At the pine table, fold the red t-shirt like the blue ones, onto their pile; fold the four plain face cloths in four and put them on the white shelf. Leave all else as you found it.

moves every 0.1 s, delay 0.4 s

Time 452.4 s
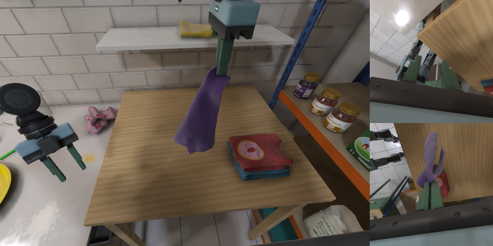C545 R523546333500600500488500599003e589512299 L428605303533588465573500568041e370548258 E494545

hold
hold
hold
hold
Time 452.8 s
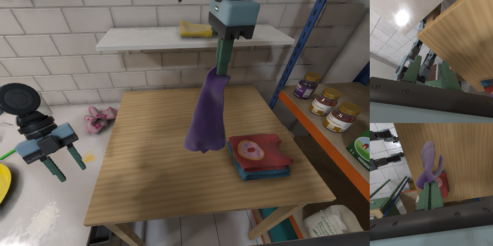C545 R523546333500600500488500599003e589512299 L428605303533588465573500568041e370548258 E494545

hold
hold
hold
hold
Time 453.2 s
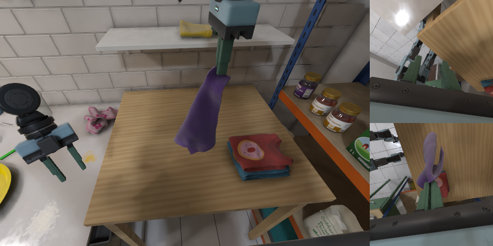C545 R523546333500600500488500599003e589512299 L428605303533588465573500568041e370548258 E494545

hold
hold
hold
hold
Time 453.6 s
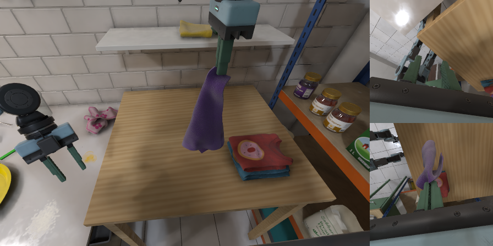C545 R523546333500600500488500599003e589512299 L428605303533588465573500568041e370548258 E494545

hold
hold
hold
hold
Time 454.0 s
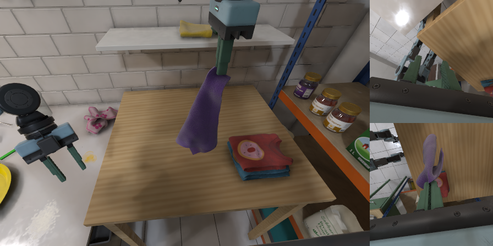C545 R523546333500600500488500599003e589512299 L428605303533588465573500568041e370548258 E494545

hold
hold
hold
hold
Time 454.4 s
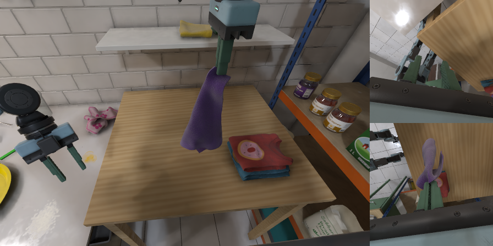C545 R523546333500600500488500599003e589512299 L428605303533588465573500568041e370548258 E494545

hold
hold
hold
hold
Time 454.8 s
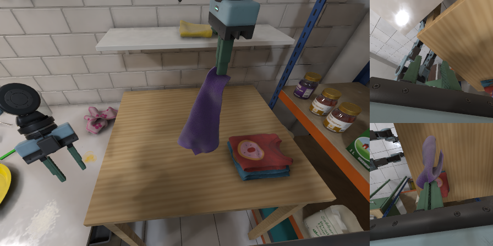C545 R523546333500600500488500599003e589512299 L428605303533588465573500568041e370548258 E494545

B504501500
B515502499
B531502499
B545503498
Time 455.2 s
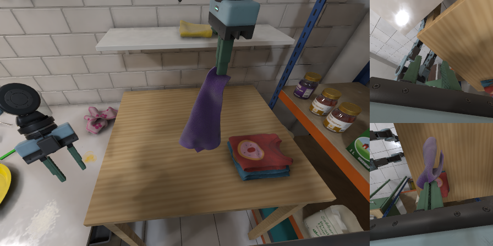C545 R523546333500600500488500599003e589512299 L428605303533588465573500568041e370548258 E494545

B553504498
B554504497
B549503498
B537502498
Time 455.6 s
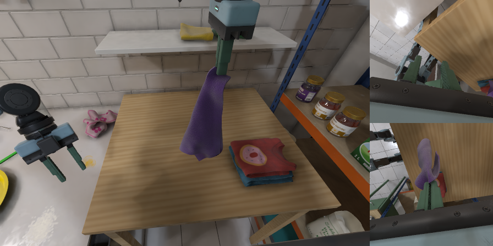C544 R523546333500600501488499599003e589512298 L428605304532588465573500568041e370548257 E494545

B520501499
hold
hold
hold
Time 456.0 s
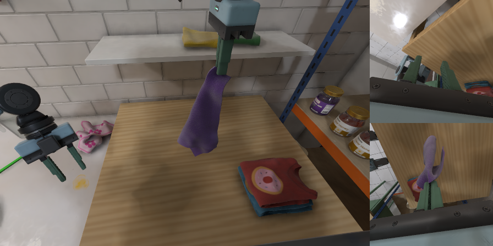C545 R523547333500600500488501599003e590512295 L428606303533588465573500568041e370547255 E494545

hold
hold
hold
hold
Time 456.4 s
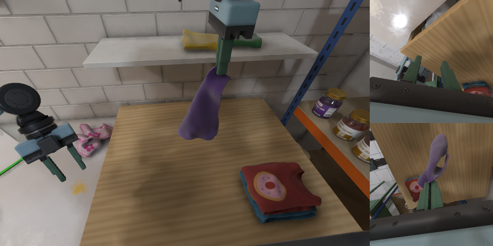C545 R523546333500600500488500599003e589512299 L428605304533588465573500568041e370548258 E494545

hold
hold
hold
hold
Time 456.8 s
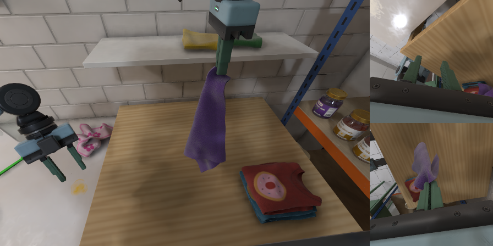C545 R523547333500600500488500599003e589512298 L428606303533588465573500568041e370548257 E494545

R500500499500500500500 L500500500504503500500
R501500498500499500500 L500500501508506500500
R501499498500498500500 L500500502509507499500
R501500499 L500500502509507499500
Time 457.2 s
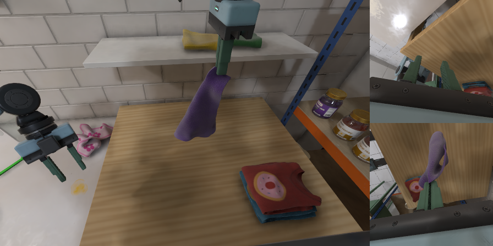C545 R523547333500600500488500599003e589512298 L428606303533588465573500568041e370547258 E494545

R501500499500499500500 L501501502509507500500
R502500499500498500500 L501500502510507500497
R502500498500498500500 L502499502510508499500
R501500498500498500500 L502499502510508499500
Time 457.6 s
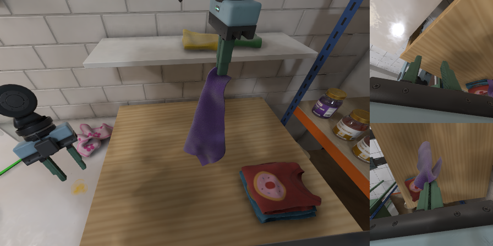C545 R523546332500600500486500599003e589512299 L428606304531591472578493562041e369547256 E494545

L502500503511508500500
R501500499500499500500 L503500503511508499500
R501500498500498500500 L504499503511509499500
R501500498500498500500 L504499503511509500500
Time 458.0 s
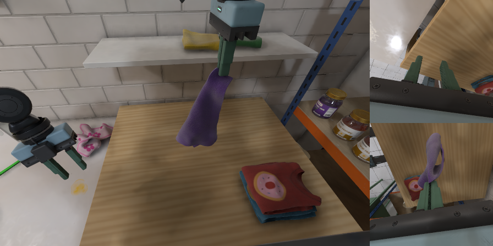C545 R524547332500600500483500599003e590512298 L428606305529594482585484550038e367547253 E494545

R501500498500498500500 L505499503512509500500
R502500498500498500500 L506499503512509499500
R502500498500498500500 L506498503513510499500
R501500498500497500500 L506498504513510499497
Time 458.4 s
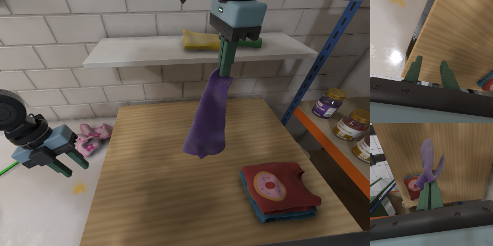C545 R524547331500600500480500598003e591512298 L430605306528596495590476536038e366548250 E494545

R501500498500497500500 L508498504513510499500
R502500498500498500500 L509497504514511499500
R502500498500498500500 L509496504515511499500e497498491
R502499498500497500500 L510496504514511499500
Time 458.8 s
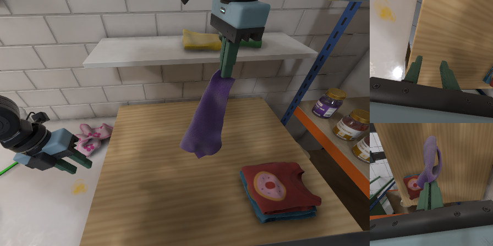C545 R525547330500600500477500597003e592512298 L432605308529595509594470517038e364548247 E494545

R501499498500497500500 L510496505514511499500
R501500498499497500500 L511497505515511499500
R501501497499497500500 L512496504515511499500
R502500497500497500500 L513496504515511499497
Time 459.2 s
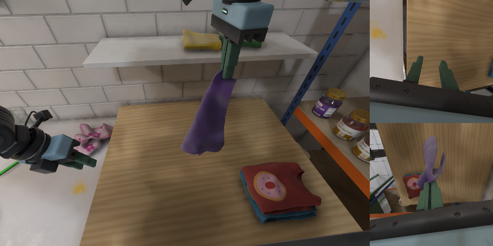C545 R526547329500600500473500596003e593513298 L436604310533591524594467495035e363549243 E494545

R502500498500497500500e503497497 L513496504515512499500
R502500498500497500500e503495496 L514495504515512499500
R501500498500497500500 L514495504515511499500
R501498498500497500500 L514494504515511499500
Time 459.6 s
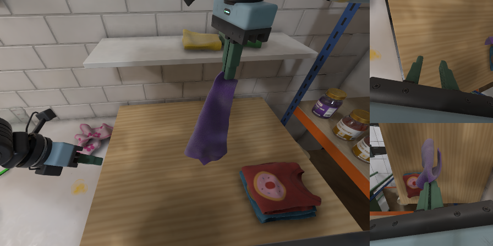C545 R526547328500600500469501595003e593513298 L441602312539584538591470472035e362550240 E494545

R502501498500497500500 L514496504515511499500
R502501498500497500500 L515496504515511499500
R502500498500498500500 L515495503514511499500
R501499498500498500500 L515495503514511499500e501500502
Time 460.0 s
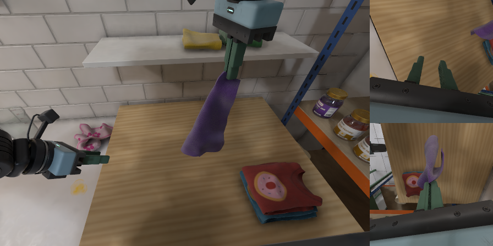C545 R527546327500600500465500594003e595511296 L447599313548573548584478451032e361551238 E494545

R501499498500497500500 L515495503514511499500
R501500498500497500500 L515495503513510499497
R501502498500497500500 L516497503509511496500
R501500498 L517495503506512493500
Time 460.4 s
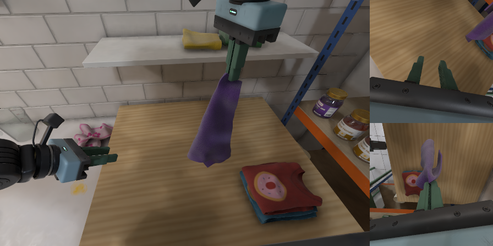C545 R528546326500600500462500593003e596512296 L452598315556563554576488436032e361553238 E494545

R502500498500498500500 L517494504504511492500
R502500499500498500500 L517495504504510492500
R501500499500498500500 L517495505504509493500e506503514
R501500499500498500500 L518496505503508494497e506515512
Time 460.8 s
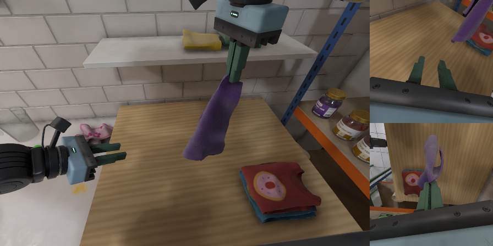C545 R528547325500600500458500591003e596512296 L460596317569549553562499421029e362554241 E494545

R501500499500498500500 L519497504503508494500
R501500498500498500500 L520496505503509494500
R501499498500498500500 L522494506503510493500
R501500499500498500500 L524494506504510493500
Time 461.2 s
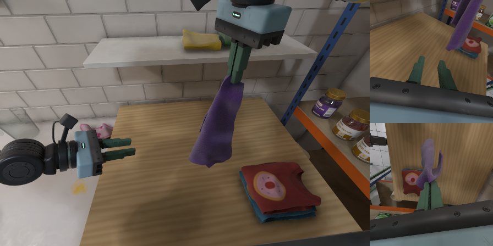C545 R529547325500600500456500590003e597512296 L468594319581538545549497413028e364554247 E494545

R501500499499498500500 L524495506504510493497
R501500498500498500500 L523495506503509493500
R501500498500498500500 L522495506503509493500
R501500499500498500500 L522494505504509493500e519521516
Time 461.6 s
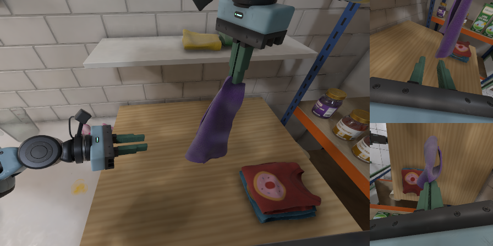C545 R529547324500600500454500589003e598512296 L477592321590528534536497407026e368566252 E494545

R501500499 L520495505503508494500e518517514
R501500499500499500500 L512498503
L503499501501501499500
hold
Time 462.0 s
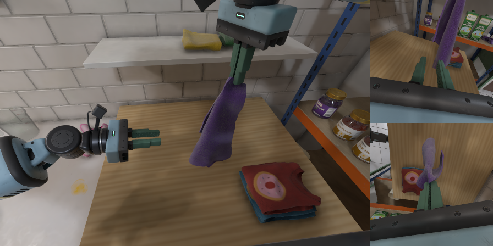C545 R530547324500600500451500587003e598513296 L487589323596516522522499403023e376578258 E494545

R499500500
hold
hold
hold
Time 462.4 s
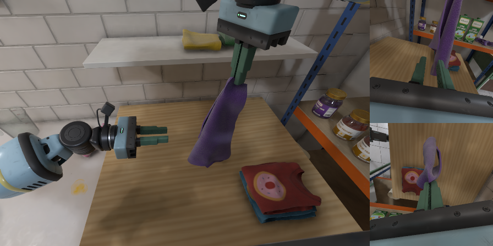C545 R530547323500600500450500587003e598513295 L491588324598512517517500401023e381583262 E494545

hold
hold
hold
hold
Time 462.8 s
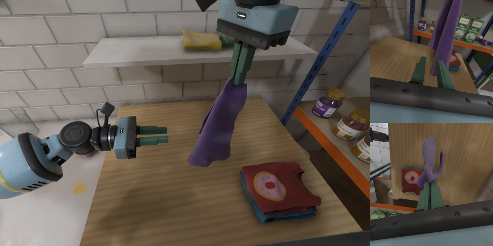C545 R530547323500600500451500587003e598513295 L491588324598512517517500401023e381583262 E494545

hold
hold
hold
hold
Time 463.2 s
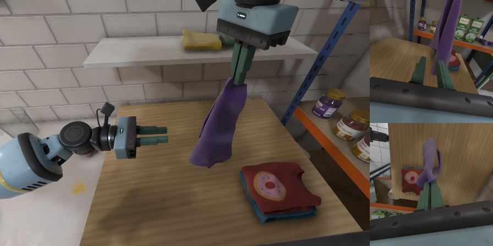C545 R530547323500600500451500587003e598513295 L491588324598512517517500401023e381583262 E494545

hold
hold
hold
hold
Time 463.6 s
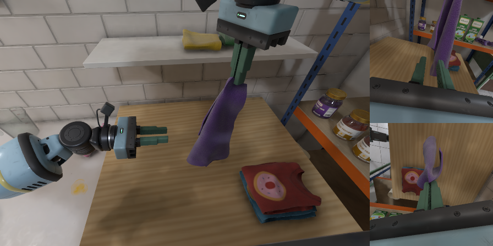C545 R530547323500600500451500587003e598513295 L491588324598512517517500401023e381583262 E494545

hold
hold
hold
hold
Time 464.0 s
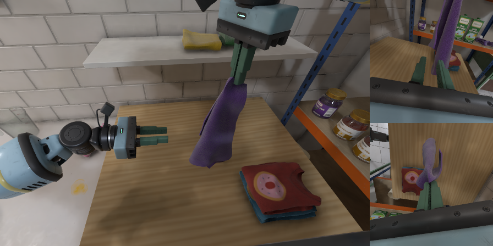C545 R530547323500600500451500587003e598513295 L491588324598512517517500401023e381583262 E494545

hold
hold
hold
hold
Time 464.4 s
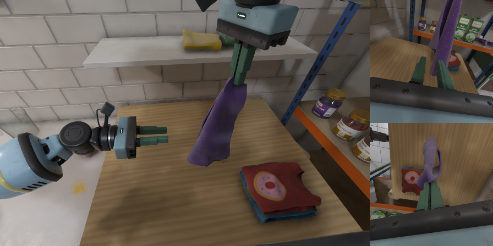C545 R530547323500600500451500587003e598513295 L491588324598512517517500401023e381583262 E494545

hold
hold
hold
hold
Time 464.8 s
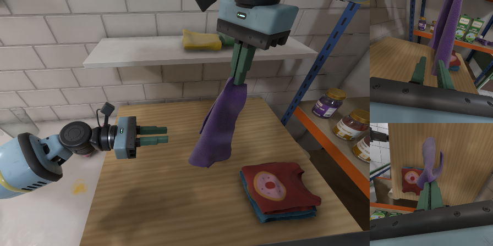C545 R530547323500600500451500587003e598513295 L491588324598512517517500401023e381583262 E494545

hold
hold
hold
hold
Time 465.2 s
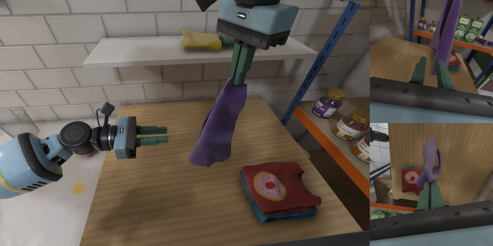C545 R530547323500600500451500587003e598513295 L491588324598512517517500401023e381583262 E494545

hold
hold
hold
hold
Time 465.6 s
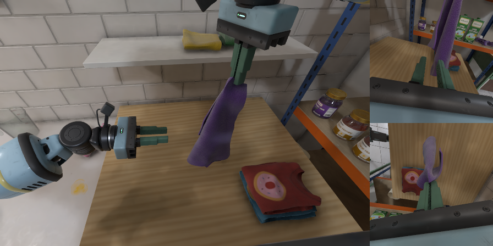C545 R530547323500600500451500587003e598513295 L491588324598512517517500401023e381583262 E494545

hold
hold
hold
hold
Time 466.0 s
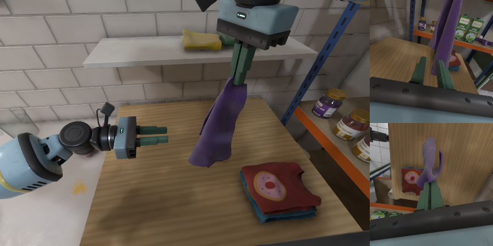C545 R530547323500600500451500587003e598513295 L491588324598512517517500401023e381583262 E494545

hold
hold
hold
hold
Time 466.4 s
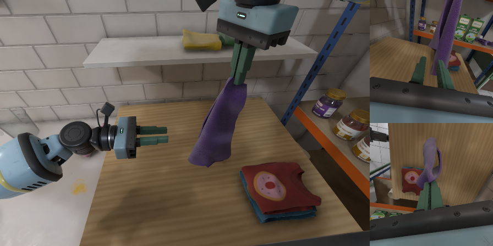C545 R530547323500600500451500587003e598513295 L491588324598512517517500401023e381583262 E494545

hold
hold
hold
hold
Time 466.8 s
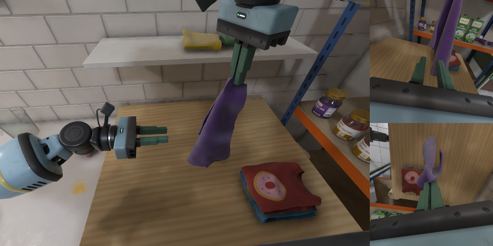C545 R530547323500600500451500587003e598513295 L491588324598512517517500401023e381583262 E494545

hold
hold
hold
L506495500500498500500
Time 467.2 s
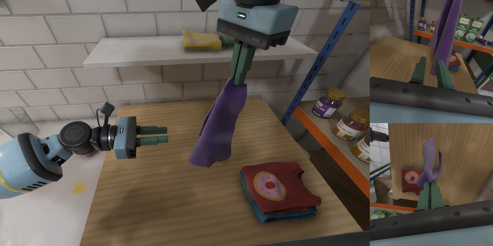C545 R530547323500600500451500587003e598513295 L491588324598512517517500401023e381583262 E494545

L513491501500496500500
L517488501500495500500
L518486501500494500500
L519484501500493500500
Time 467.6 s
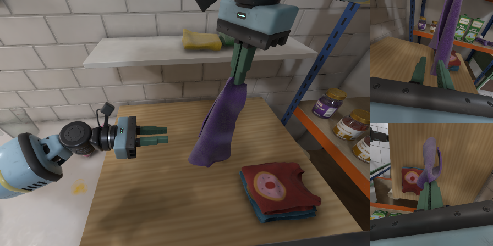C545 R530547323500600500451500587003e598513295 L491588324598512517517500402023e381583262 E494545

L521483501500492500500
L521484500500493500500
L518485500500494500500
L515488501500494500500
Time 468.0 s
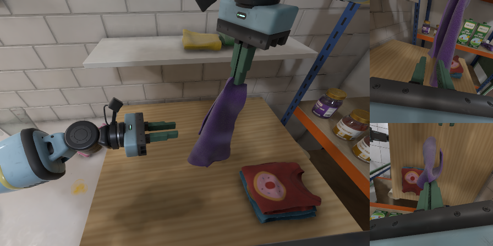C545 R530547323500600500451500587003e598513295 L499582325596512525525500403023e382578266 E494545

L512490502500495500500e514459514
L507494501500497500500e509480507
hold
hold
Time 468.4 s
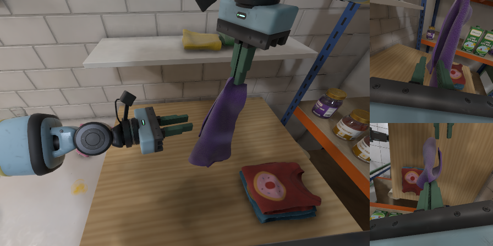C545 R530547323500600500451500587003e598513295 L507576325593512535535500406023e385556276 E494545

hold
hold
L506500503
L511501505
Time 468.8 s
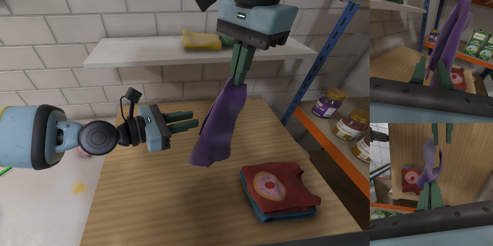C545 R530547323500600500451500587003e598513295 L510574325592512539539500408023e390545280 E494545

L514501506
L513502507
L512505506
L511509505
L508513503
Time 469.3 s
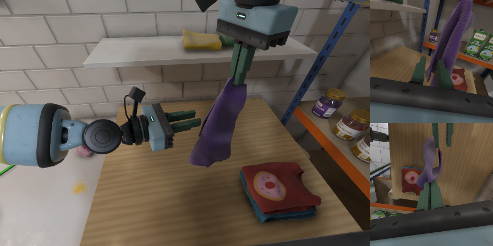C545 R530547323500600500451500587003e598513296 L512574326592512538539500408023e392545282 E494545

L503516501
L500517500
L499516499
L499514499
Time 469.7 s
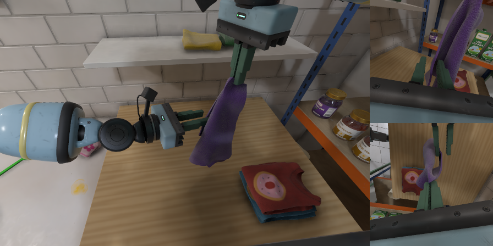C545 R530547323500600500451500587003e598513295 L518576329592512538539500408023e397546286 E494545

L499513499
L499508499
hold
L500500500
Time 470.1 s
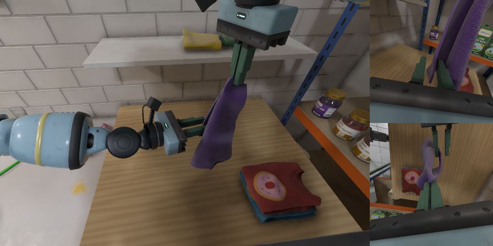C545 R530547323500600500451500587003e598513295 L519583329592512538539500408023e398552286 E494545

hold
hold
hold
hold
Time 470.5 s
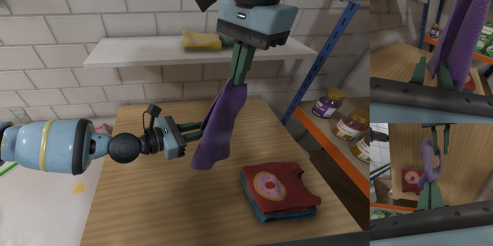C545 R530547323500600500451500587003e598513295 L518587329591512539539500408023e398556286 E494545

hold
hold
hold
hold
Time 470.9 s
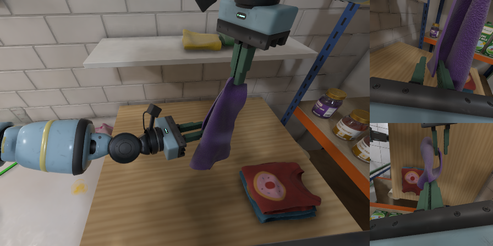C545 R530547323500600500451500587003e598513295 L518587329591512539539500408023e398556286 E494545

hold
hold
hold
hold
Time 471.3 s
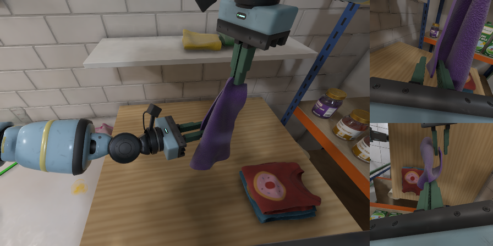C545 R530547323500600500451500587003e598513295 L518587329591512539539500408023e398556286 E494545

hold
hold
hold
hold
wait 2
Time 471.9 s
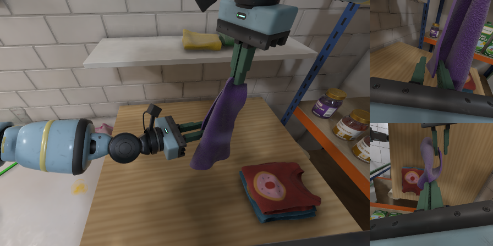C545 R530547323500600500451500587003e598513295 L518587329592512539539500408023e398556286 E494545

L502500500500500500492
L503501500500500500486
L503501499
L502501499
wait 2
L500500500500500500495
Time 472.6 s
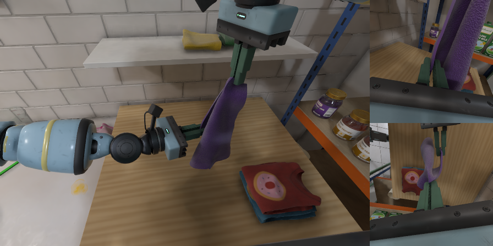C545 R530547323500600500451500587003e598513295 L519587329592512539539500408008e399556286 E494545

hold
hold
hold
hold
